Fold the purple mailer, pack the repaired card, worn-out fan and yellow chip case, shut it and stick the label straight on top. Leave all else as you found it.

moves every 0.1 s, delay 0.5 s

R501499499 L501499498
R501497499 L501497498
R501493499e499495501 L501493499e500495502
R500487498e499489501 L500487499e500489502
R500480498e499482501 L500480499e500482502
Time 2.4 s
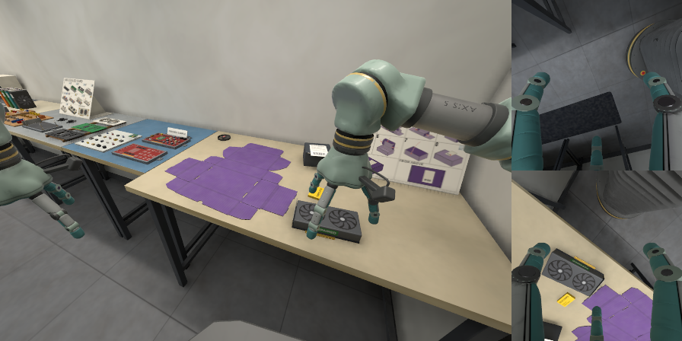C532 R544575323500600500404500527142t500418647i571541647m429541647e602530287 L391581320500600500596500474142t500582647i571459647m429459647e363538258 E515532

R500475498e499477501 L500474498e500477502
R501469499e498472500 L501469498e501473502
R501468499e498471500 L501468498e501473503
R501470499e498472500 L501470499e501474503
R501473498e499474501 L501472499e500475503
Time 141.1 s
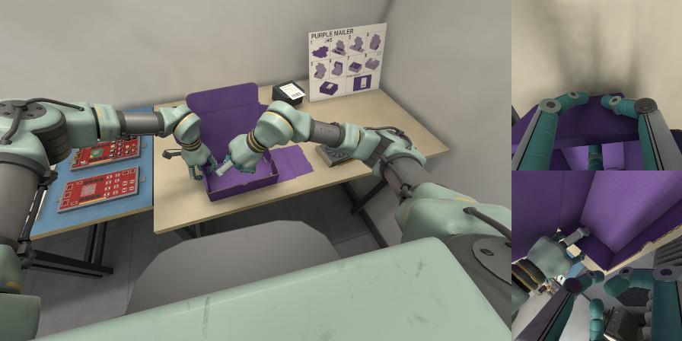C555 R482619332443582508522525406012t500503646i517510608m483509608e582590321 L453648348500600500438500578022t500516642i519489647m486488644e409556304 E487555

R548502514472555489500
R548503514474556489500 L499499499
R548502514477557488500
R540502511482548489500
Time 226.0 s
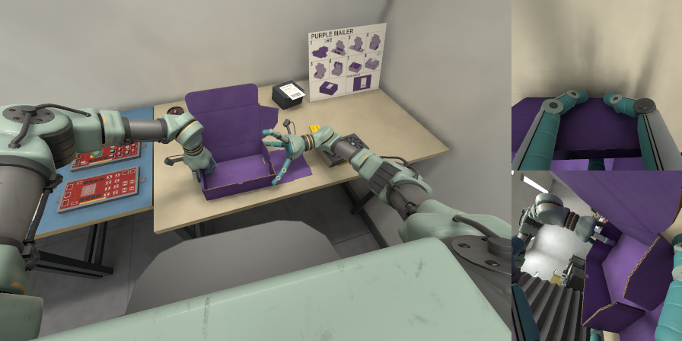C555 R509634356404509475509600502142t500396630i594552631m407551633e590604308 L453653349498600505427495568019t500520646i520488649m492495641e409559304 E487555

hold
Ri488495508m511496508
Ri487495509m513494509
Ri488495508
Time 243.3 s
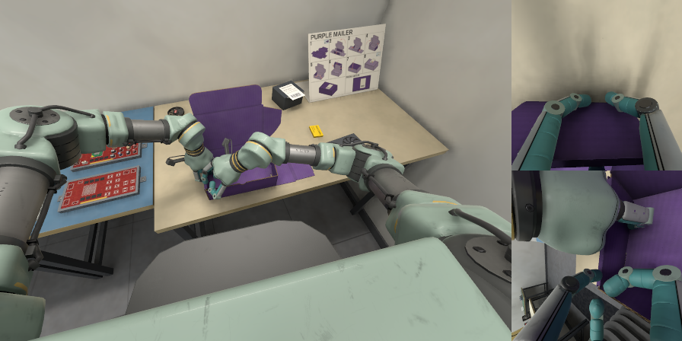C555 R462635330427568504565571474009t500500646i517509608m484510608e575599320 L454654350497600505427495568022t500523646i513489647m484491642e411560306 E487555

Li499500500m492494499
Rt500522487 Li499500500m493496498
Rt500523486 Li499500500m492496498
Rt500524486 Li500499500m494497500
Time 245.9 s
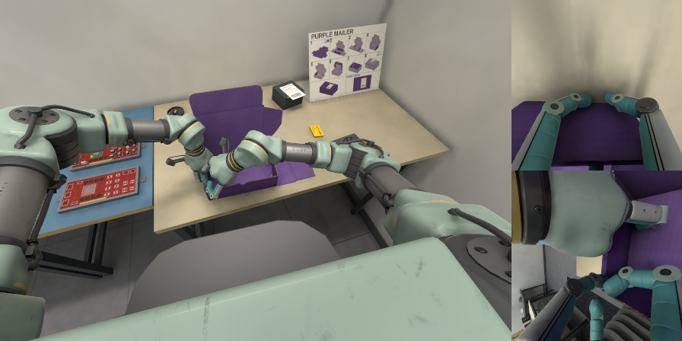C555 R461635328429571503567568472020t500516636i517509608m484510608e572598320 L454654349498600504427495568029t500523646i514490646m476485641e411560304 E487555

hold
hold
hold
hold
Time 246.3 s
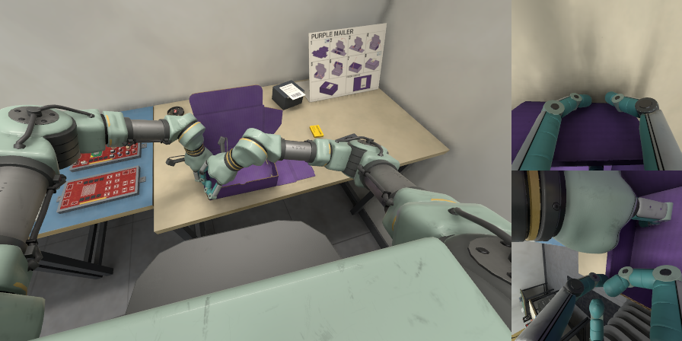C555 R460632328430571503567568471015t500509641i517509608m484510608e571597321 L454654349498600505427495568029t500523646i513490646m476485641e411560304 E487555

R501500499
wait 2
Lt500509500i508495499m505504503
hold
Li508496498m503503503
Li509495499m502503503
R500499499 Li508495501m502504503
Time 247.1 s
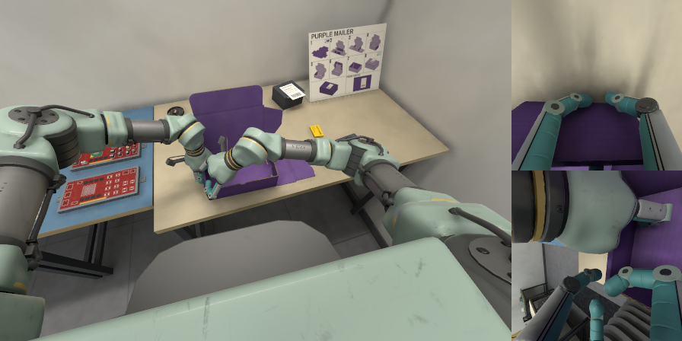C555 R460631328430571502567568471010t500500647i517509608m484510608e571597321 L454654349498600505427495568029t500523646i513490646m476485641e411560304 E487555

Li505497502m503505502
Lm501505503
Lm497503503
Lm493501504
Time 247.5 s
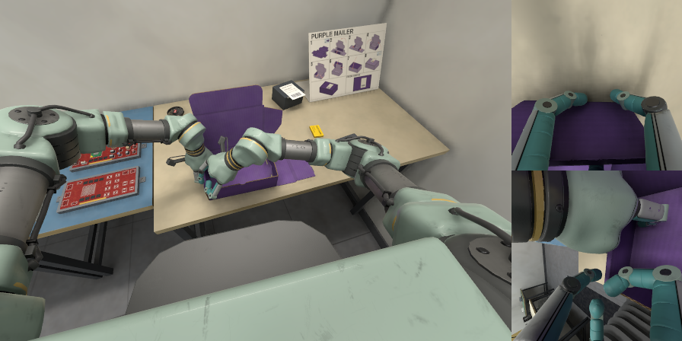C555 R460631328429571502567568471010t500500647i517509608m484510608e571597320 L454654349498600505427495568037t500532647i520486644m480487643e411560304 E487555

Lm488499503
Lm485497503
Lm483496502
Lm483496502
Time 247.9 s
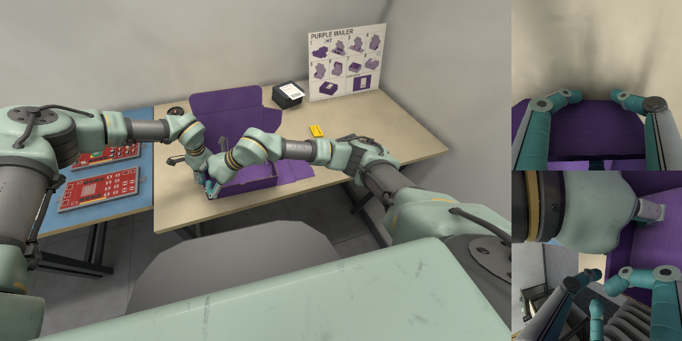C555 R460631328429571502567568471010t500500647i517509608m484510608e571597321 L455653350499600505427495568041t500532646i526482646m481489646e410560304 E487555

Lm482495502
R509490502499501499500 L500499499m483495503
R524474506497503498500 L501491499m487497503
R542467513494506494500 L501483499m494499503
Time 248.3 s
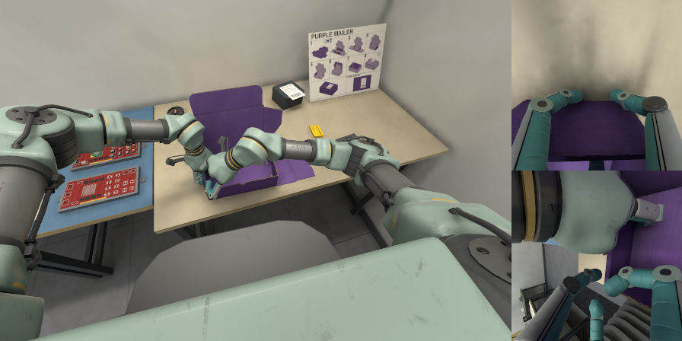C555 R460632328429571503567568472010t500500647i517509608m484510608e571597321 L454653350499600505427495568042t500532646i526483646m479488646e410560305 E487555

R557473518491510490500 L502477499m504501503
R566486521488514487500 L501473498m510502500
R570494523487516485500 L501472498i501501500m510502498
R571498524487517484500 L500473498
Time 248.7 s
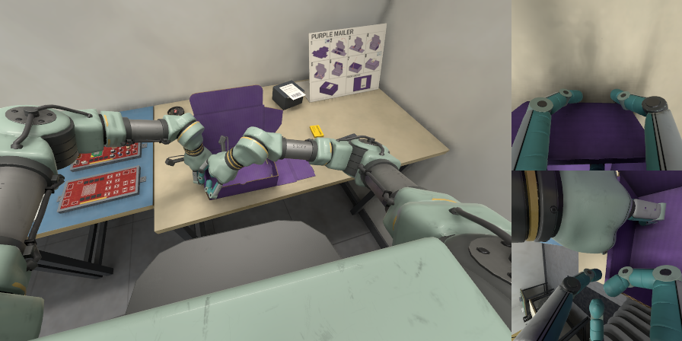C555 R461630328430571502568568471010t500500647i517509608m484510608e572597321 L454653349498600505427495568048t500532646i526483646m471486646e410560304 E487555

R570500527488518484500 L501473499i501501501
R569501528489519484500 L502474498
R569503528489519483500 L504474497m501500500
R569502528490519483500 L507475495
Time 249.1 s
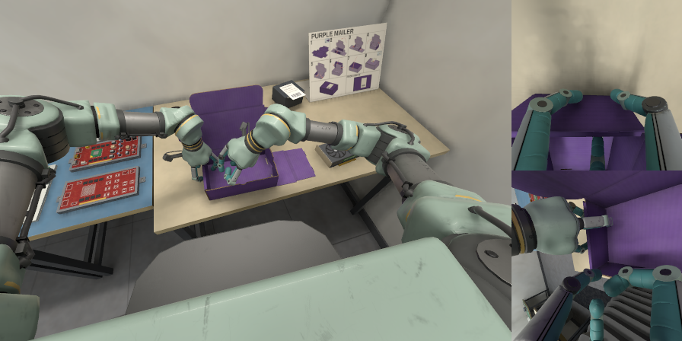C555 R480623334438579502570556456010t500500647i517509608m484510608e583587322 L454646349498600505427495568047t500532646i526483646m472486649e409555304 E487555

R569502528492520483500 L509476494
R568505528493520484500 L512478493
R567510528494521484500 L513479493
R565518528494521483500 L514480492
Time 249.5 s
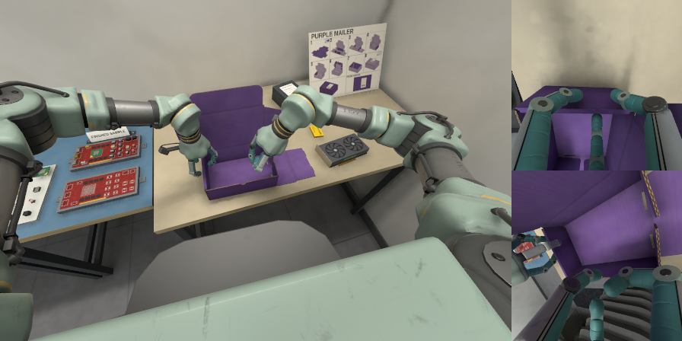C555 R504623343454589502567536435010t500500647i517509608m484510608e596578320 L455638349498600505427495568045t500532646i528484647m476487647e408549303 E487555

R562526528495521483500 L515480493
R559532527497521483500 L515480492
R558535527498521483500 L515480492
R548529522499518486500 L512483493
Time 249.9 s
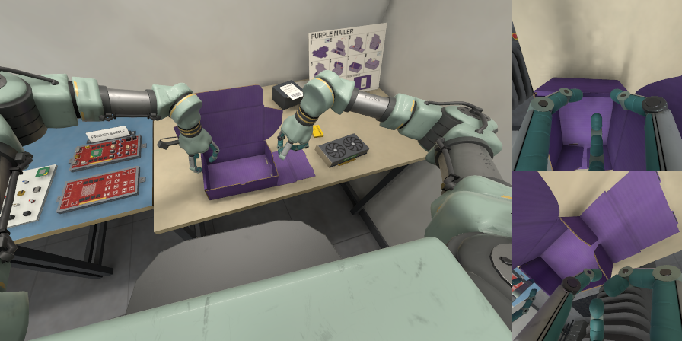C555 R528625353471596501555517418010t500500647i517509608m484510608e605571317 L458630347497600505427495568044t500532646i527484647m477487647e408544303 E487555

R530517513500511491500 L507489495
hold
R502500500
hold
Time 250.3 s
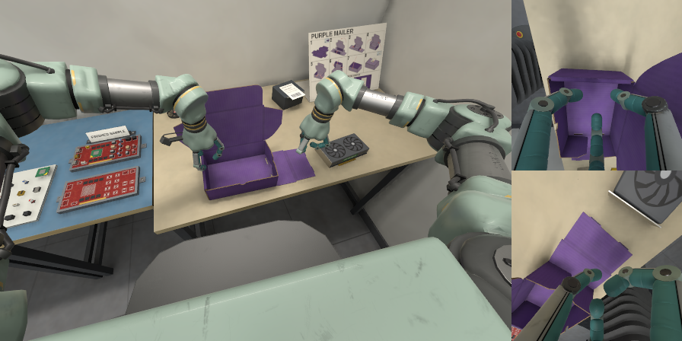C555 R549634362490599500535504406010t500500647i517509608m484510608e607568315 L463624345497600505427495568044t500532646i527484647m477487647e410540304 E487555

L499499499
hold
hold
hold
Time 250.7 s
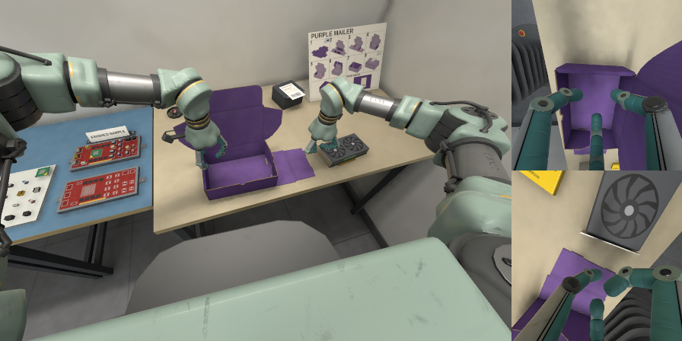C555 R560641367500600500523500403010t500500647i517509608m484510608e607570315 L465621344497600505427495568044t500532646i527484647m477487647e411537304 E487555

R498498498
hold
hold
hold
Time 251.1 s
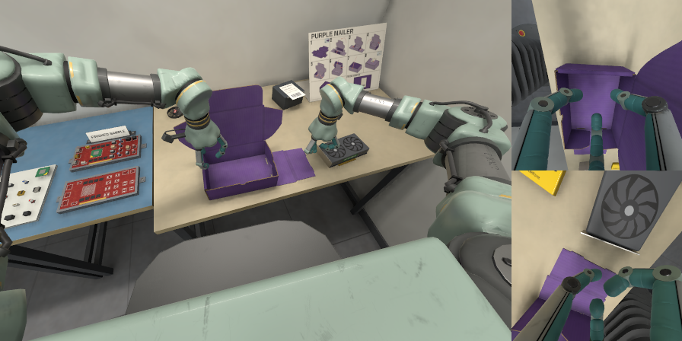C555 R560641367500600500523500403010t500500647i517509608m484510608e607570315 L465621344497600505427495568044t500532646i527484647m477487647e412537304 E487555

hold
Lt500497501
Lt500481502i496501504m500500504
Lt500460498i491503507m505503506
Lt500445487i488503507m508505507
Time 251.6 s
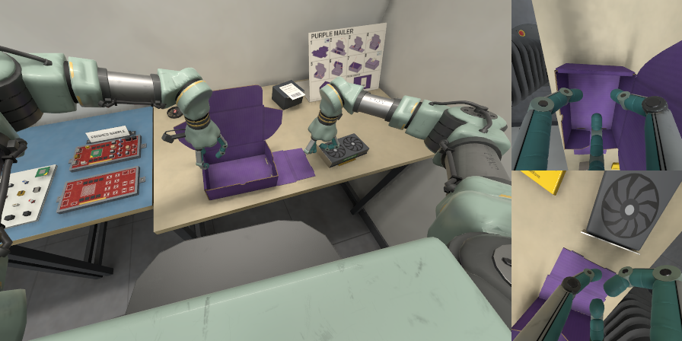C555 R559641367500600500523500403010t500500647i517509608m484510608e607570315 L465621344497600505427495568044t500532646i527484647m477487647e412537304 E487555

Lt500453482i489503504m508506505
Lt500474486
Li495502500
Lt500501500i497502499m503502499
Lt500505503i491507490m508504492
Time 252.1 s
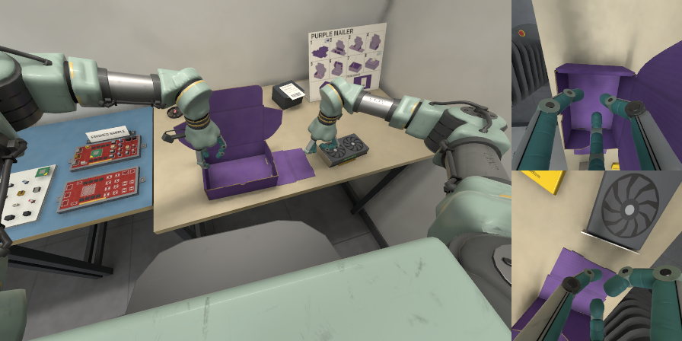C555 R559641367500600500523500403010t500500647i517509608m484510608e607570315 L465621344497600505427495568024t500505648i524484652m477487652e412537304 E487555

Lt500518510i497505476m504502476
Lt500525513i503502460m501500460
Lt500520509i509498466m493495462
Lt500516508i505496477m493494474
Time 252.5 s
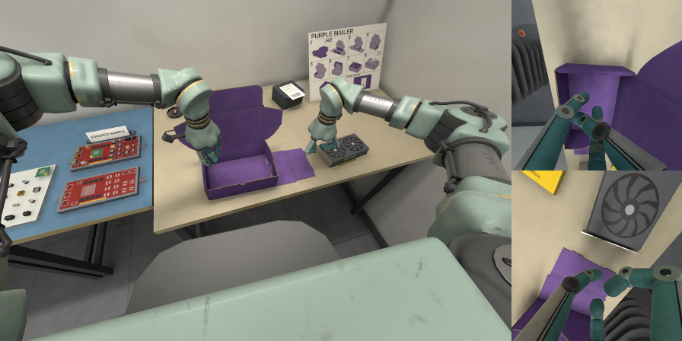C555 R559641367500600500523500403010t500500647i517509608m484510608e607570315 L465621344497600505427495568029t500470633i515487655m484492656e412537304 E487555

Li502497488m498496486
Lt500507502i502498495m497497496
hold
R500502499 L507509499501507497500m499499499
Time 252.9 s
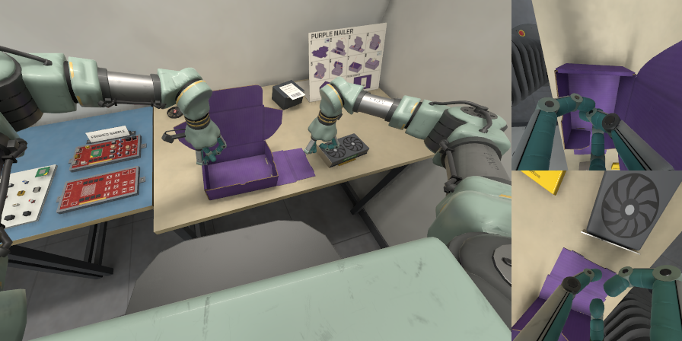C555 R559641367500600500523500403010t500500647i517509608m484510608e607570315 L465621344497600505427495568015t500481638i513494628m488497629e412537304 E487555

R500508499 L520527501501520492500
R500514499 L533545503503531487500
R499517499 L540556505505538485500
R499518499 L539560505506537485500
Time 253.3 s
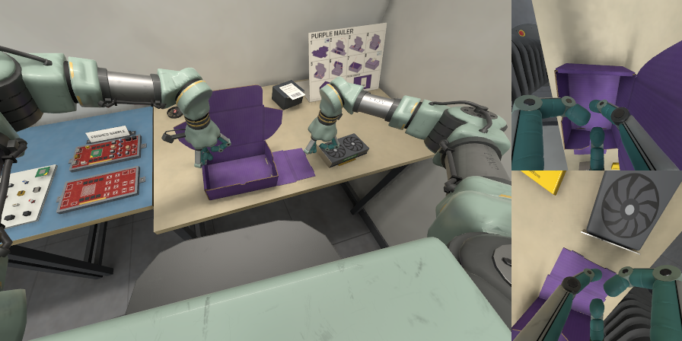C555 R559641367500600500523500403010t500500647i517509608m484510608e607570315 L465621344497600505427495568010t500497646i516491609m484491609e412537304 E487555

R499518498 L533563504507531487500
R500515498 L523557502506522491500
R499508498 L512542500504512495500
L504524499
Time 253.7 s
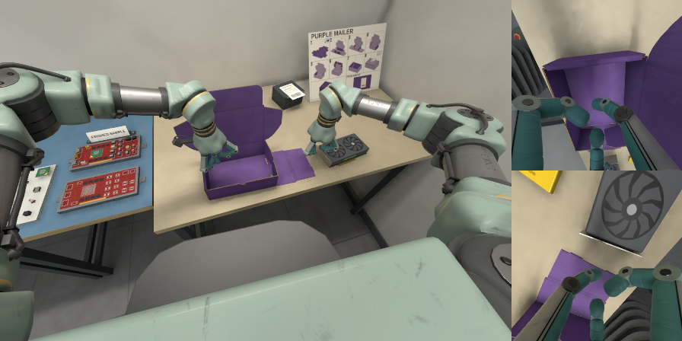C555 R559644367500600500523500403010t500500647i517509608m484510608e606571315 L473630345508600506444500583009t500500646i516490609m483491608e412544305 E487555

L500510498
Lt500502502
L499505496
hold
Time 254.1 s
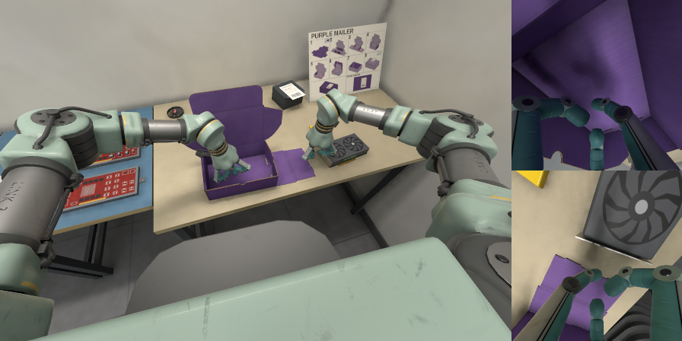C555 R559650367500600500523500403010t500500647i517509608m484510608e605574315 L484650346523597506475500597009t500500646i516490609m483491608e416562306 E487555

Lt500504503
R500499499 Lt500505504
R499502499 Lt500506504
R498506499500501500500 Lt500507505
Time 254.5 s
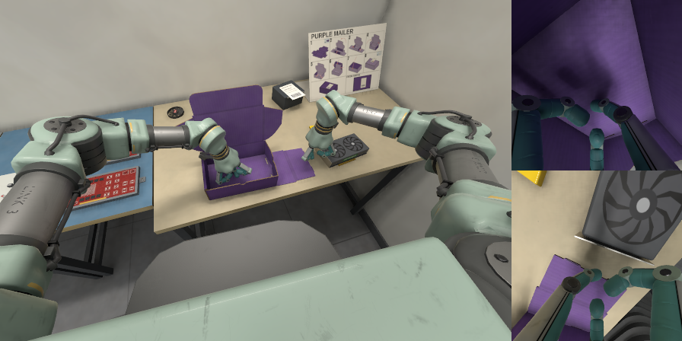C555 R559651367500600500523500403010t500500647i517509608m484510608e605575315 L484653348525597508478498597011t500497645i516490609m483491608e417567306 E487555

R498510499 Lt500508505
R497510499 Lt500508505
R496507499 Lt500509505
R495503498 L500506496499500500500t500510505
R493502497t500498501
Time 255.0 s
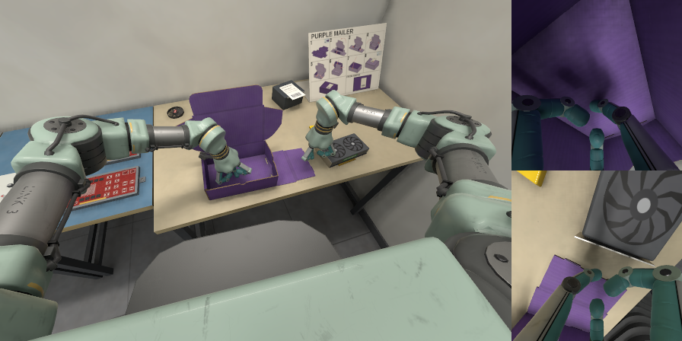C555 R559651367500600500523500403010t500500647i517509608m484510608e605575315 L484653348525597508478498597012t500496645i516490609m483491608e417567306 E487555

R493501496499500501500 Lt500510505
R495500497498500506500t500496502 Lt500511506
R498497498496500513500
R499494498496500517500t500495502 Lt500512506
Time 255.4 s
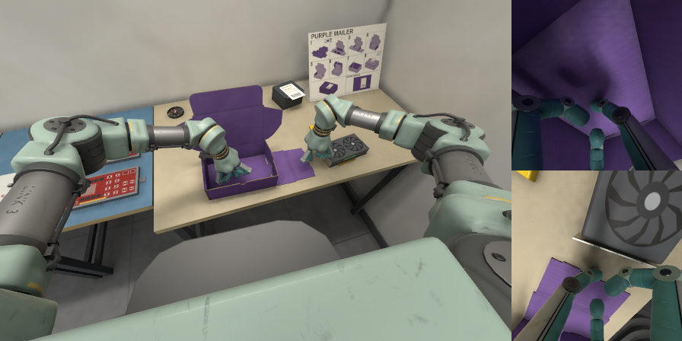C555 R559654367500600500522500402010t500502646i517509608m484510608e604577316 L484653348525597508478498597011t500497645i516490609m483491608e417567306 E487555

R498492498496500519500t500495503 L500506496
R497489499496500520500
R496487499495500521500 Lt500513507
R496486499495500522500
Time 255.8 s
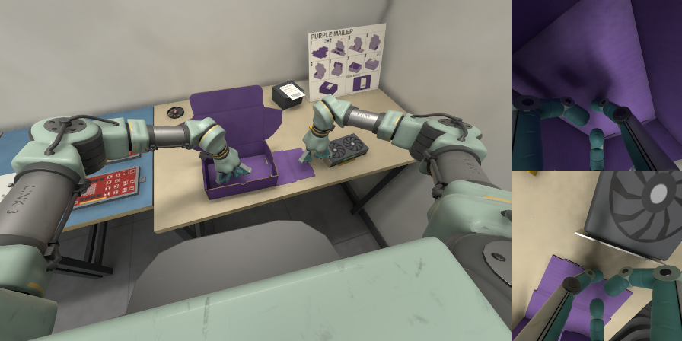C555 R557654367499600500522500402011t500502645i517509608m484510608e603577316 L484653348525597507478498598011t500498645i516490609m483491608e417567306 E487555

R494485498495500522500
R492484497497500514500t500499500 Lt500513506
R490483497499499505500
R488482496501499499500t500501500
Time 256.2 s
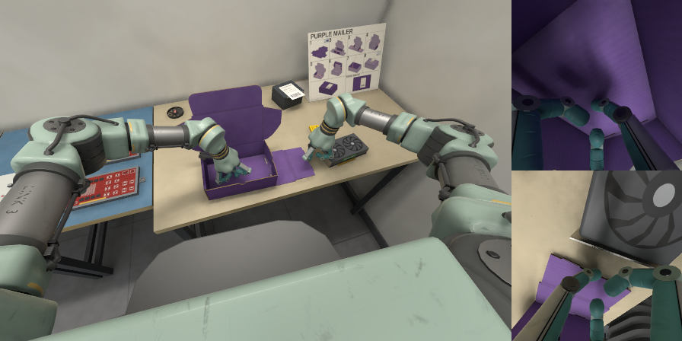C555 R557652367479598495522500402010t500499647i517509608m484510608e607578312 L484653348525597507478498598010t500499646i516490609m483491608e417567306 E487555

R486482496
R482482495500500498500 Lt500513507
R478482493500500498500
R474482492500500496500
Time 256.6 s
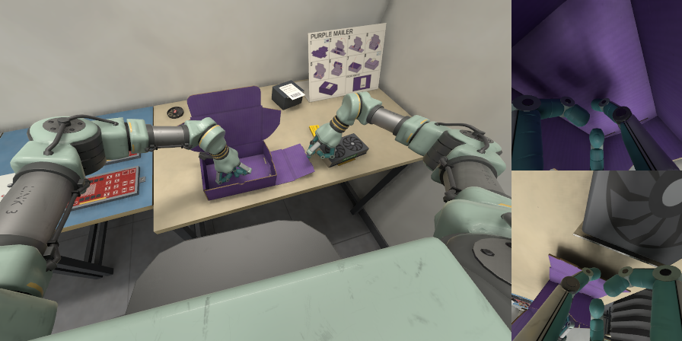C555 R556648367458590491521500402010t500498648i517509608m484510608e610579310 L484653348525597507478498598010t500499646i516490609m483491608e417567306 E487555

R471484491501499493500 Lt500514506
R467487491502499489500t500498501 Lt500514506
R463491491503499486500
R460497489504500483500t500497501
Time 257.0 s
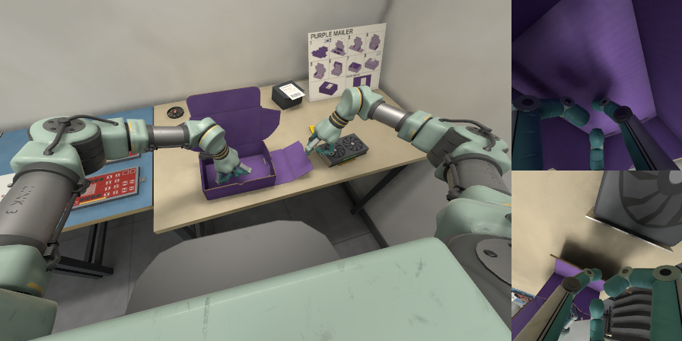C555 R553643366459591491522500402010t500501647i517509608m484510608e611577310 L484653348525597507478498598010t500499646i516490609m483491608e417567306 E487555

R458503489504500481500
R460506490505500480500
R463510491504500481500t500498501
R471511492504500485500
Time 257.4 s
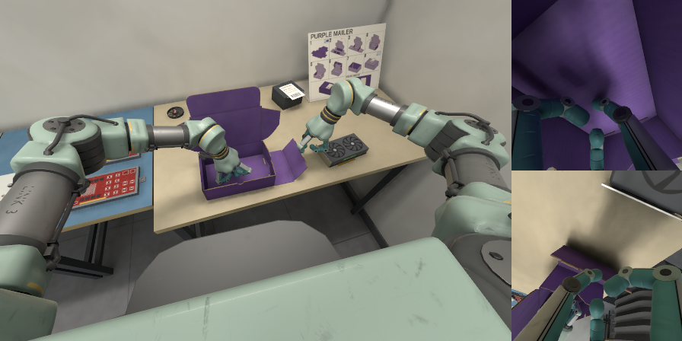C555 R546637365466594492522500402010t500501646i517509608m484510608e608574313 L484653348525597507478498598009t500500647i516490609m483491608e417567306 E487555

R479510494503500490500
R488506497
R496502498500500499500
R510493502498500507500
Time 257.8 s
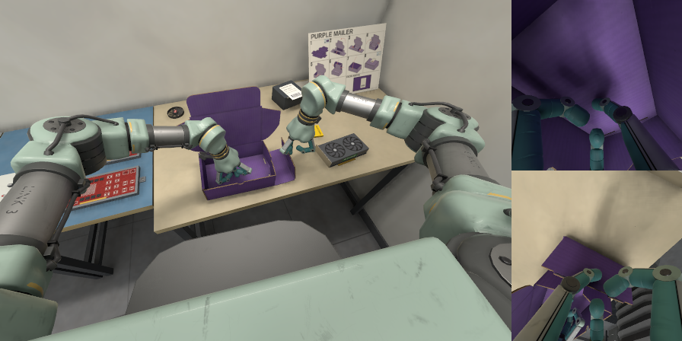C555 R534637362485599496522500402009t500500646i517509608m484510608e598573321 L484653348525597507478498598009t500500647i516490609m483491608e417567306 E487555

R523485505497500513500
R538481508497500513500
R546482510
R547484511t500501500
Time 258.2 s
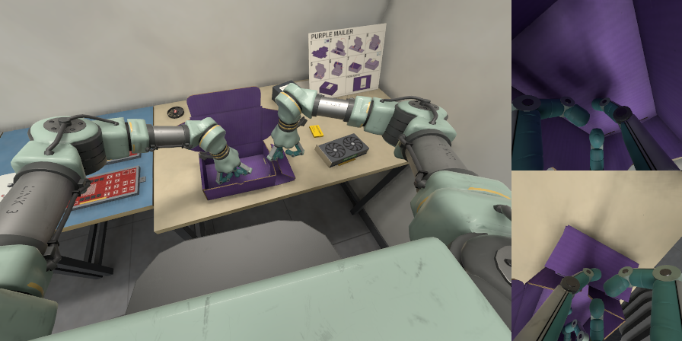C555 R526641360499600500522500402010t500499647i517509608m484510608e588573326 L485653348525597507478498598009t500500647i516490609m483491608e418567306 E487555

R543486511499502502500t500501500
R534491511494514509500t500501499
R526495512489528517500t500501499
R521500513483539522500 Lt500513506
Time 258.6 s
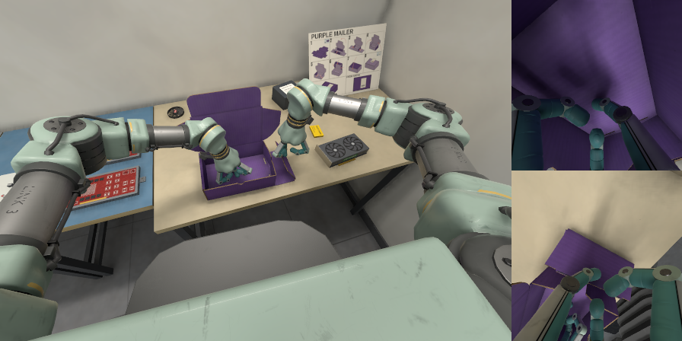C555 R532638361489599498522500402010t500499647i517509608m484510608e596572322 L485653348525597507478498598009t500500647i516490609m483491608e417567306 E487555

R519500513481540523500
R513500509485529517500
hold
R500499501497505503500 Lt500513506
